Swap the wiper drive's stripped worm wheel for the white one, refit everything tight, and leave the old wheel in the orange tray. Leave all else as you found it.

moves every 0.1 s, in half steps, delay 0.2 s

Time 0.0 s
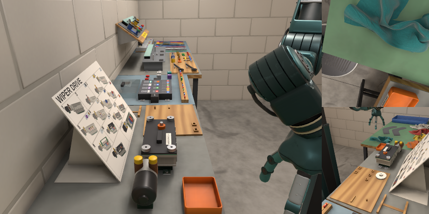C524 R558584330500600500402500519148t500416653i573542653m427542653e578531388

hold
R485502500496494506500t500506500i495497500m505497500
R459508501488484516500t500512500i490494500m510494500
R426512506481466530500t500511500i490494500m510494500
R399514514475450544500t500509500i491495500m509495500
R389512527478438549500t500506500i491495500m509495500
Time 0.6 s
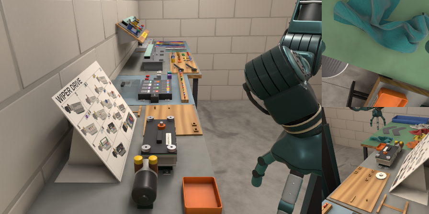C524 R549586330488599491401489507130t500427653i563537653m437537653e577532390

R394510538483430551500t500505500i491495500m509495500
R414510549492428547500t500505500i491495500m509495500
R434512560503430540500t500507500i491495500m509495500
R453512567511434535500t500508500i490494500m510494500
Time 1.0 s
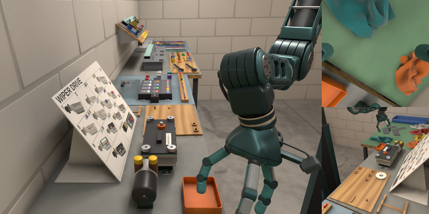C524 R529588336467589469415457469111t500433653i554531653m446531653e576535396

R469514573515436528500t500508500i490494500m510494500
R482518584521436523500t500508500i490494500m510494500
R492520595526434519500t500508500i490494500m510494500
R504516608532430512500t500508500i489494500m511494500
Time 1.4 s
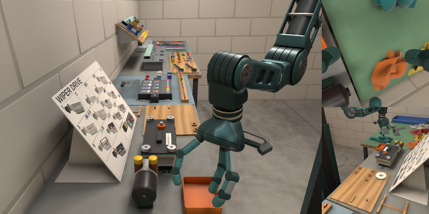C524 R519591353465584458457446427084t500444653i541524653m459524653e580543408

R513514619538426507500t500509500i490495500m510495500
R518504621543424503500t500512500i495497500m505497500
R518488619547420497500t500512500i497498500m503498500
R506468607548420494500t500502499i497498499m503498499
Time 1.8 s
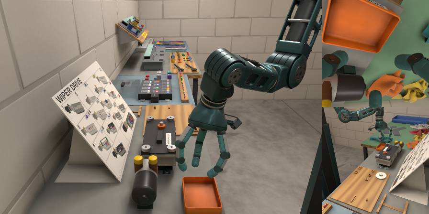C524 R521594375479591465500464407062t500454653i531518653m469518653e585547416

R488452593544424491500t500512496i482490493m518490493
R480446568538438492500t500504500i499500500m500500499
R477452543528456494500m496502501
R484470522518474496500t500499502
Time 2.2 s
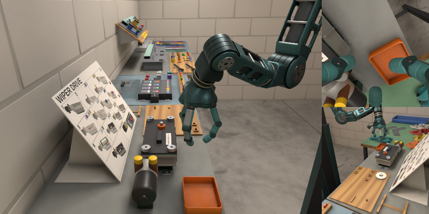C524 R521585399498600492555495417036t500467651i520512650m480512649e585548421

hold
R500498500502498499500t500501500i502501500
hold
hold
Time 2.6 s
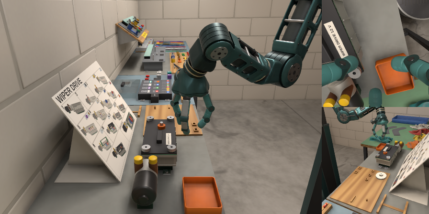C524 R518581403500600500565500424049t500466653i528516653m472516652e583547420

hold
B501500498
B507500488
B518500470
R495502504 B528499453
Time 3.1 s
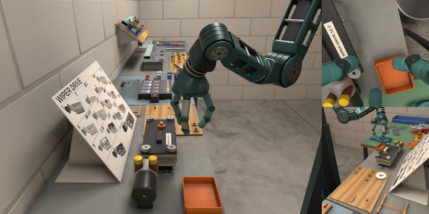C524 R518581404500600500564500423050t500467653i529517652m472516652e582547421

B534498443
B533498445
B527499457
B516500475
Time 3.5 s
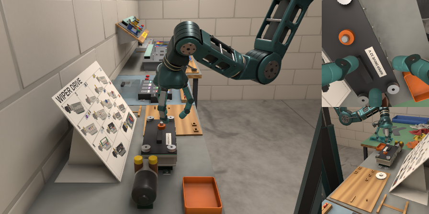C524 R501581426500600500551500414050t500467653i529517652m472516652e568547432

hold
R511494491
hold
hold
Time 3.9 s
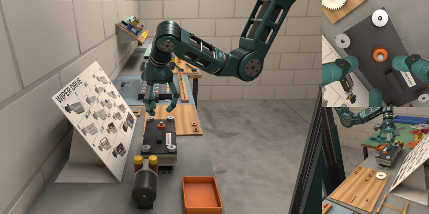C524 R498581432500600500547500412050t500467653i529517652m472516652e564547436

hold
hold
R501500502
hold
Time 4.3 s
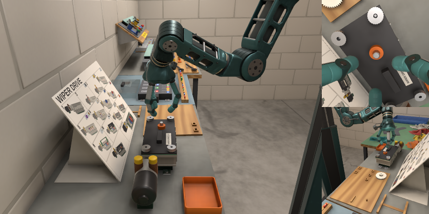C524 R497581432500600500547500412050t500467653i529517652m472516652e564547435

hold
hold
R500522504t500505500i496498500m503498500
R501542508500502500500t500512496i486492495m513492495
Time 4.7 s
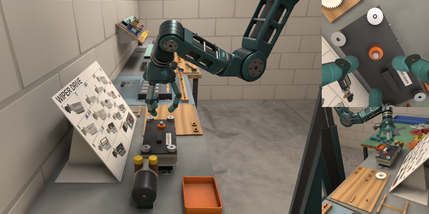C524 R498581431500600500547500412050t500467653i529517652m472516652e564547435

R502548505t500502500i498499500m501499500
R503540501t500507498i492495497m508495498
R502524499t500497502i504502503m496502503
Ri503502502
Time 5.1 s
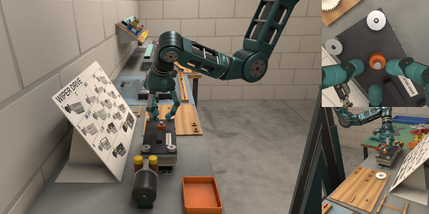C524 R498590433500600500547500411035t500474651i522513651m478513651e567548436

hold
Ri502501500m498501500
R501502502t500499500
R501514502
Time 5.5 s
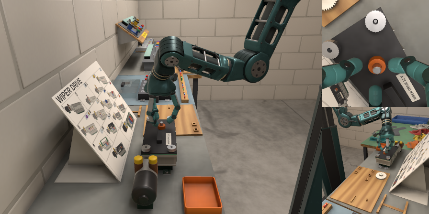C524 R498591432500600500547500411040t500472653i524514653m476514653e567549437

R500528500
R500530500
R500524500
R500514500
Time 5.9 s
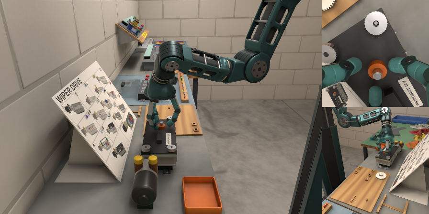C524 R498595433500600500546500411040t500471653i525514652m475514652e568549437

hold
hold
R501506502t500504501i497498501m503498501
R503500503
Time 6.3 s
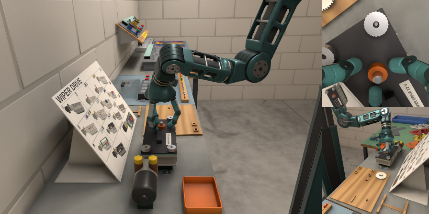C524 R498596433499600500547501411040t500472652i525514652m476514652e568549437

R503498503t500505500i496498500m504498500
Rt500506500i495497500m505497500
Rt500506500i495497500m505497500
Rt500506500m504497500
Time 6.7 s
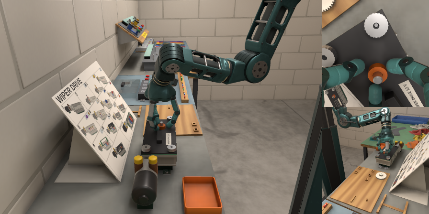C524 R498596433500600500547500412030t500477653i521512652m479512653e569549437

Rt500506500i495497500m505497500
Rt500506500i499500500m501499500
R500496500t500503498i496497498m504497498
R500478500t500506496i491495495m509495495
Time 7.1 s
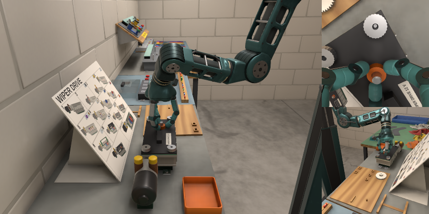C524 R498595433500600500547500412022t500482654i518510653m482510653e569549437

R506458499t500508495i487493493m514492492
R540458491i489494494m513493493
R578472483500498500500i489494495
R604488478m512493494
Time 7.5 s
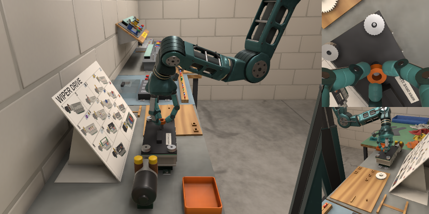C524 R502589432500600500547500411020t500484652i516510652m483510652e570550437

R610504478i489495495
R597534481
R572566486
R540586491
